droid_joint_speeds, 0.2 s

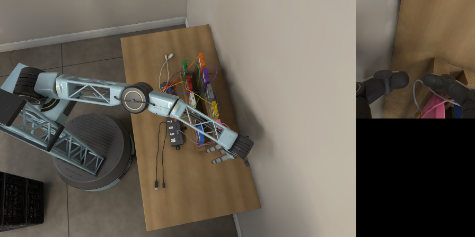R joints 73 79 -51 30 67 85 123, 233 -940 139, 29 2 -96, -72 66 -20, 19, tips 0 -22 157, 30 125 157, 0 21 160, -30 125 157. Torso joints 514. Base. Camera -185 -818 1420, 32 14 -94, 39 -92 0

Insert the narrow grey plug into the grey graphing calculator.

[-0.02, 0.00, 0.01, 0.04, -0.01, -0.01, -0.05, 0.87, 0.000, 0.000, 0.000, 0.000, 0.000, 0.000, 0.000, 0.000, 0.000, 0.000, 0.000, 0.000, 0.000, 0.000, 0.000, 0.00]
